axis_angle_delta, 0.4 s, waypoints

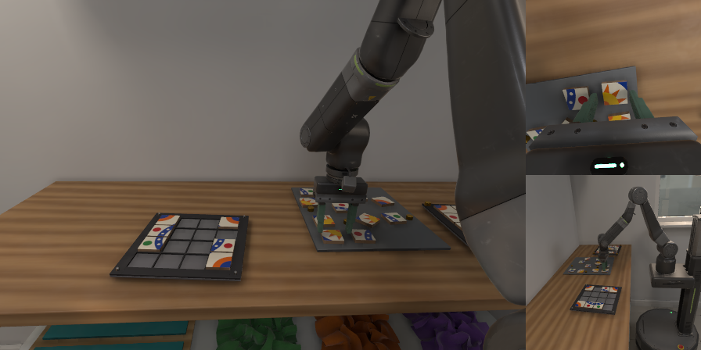R 519 58 41, 0 0 -100, 7 100 0, 57. Base. Camera -71 276 387, 94 -7 -34, -6 -100 3

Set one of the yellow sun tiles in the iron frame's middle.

position: 0.0 0.2 -0.8; rotation: -0.41 0.91 0.00 0.1
base: 0.0 0.0 0.0
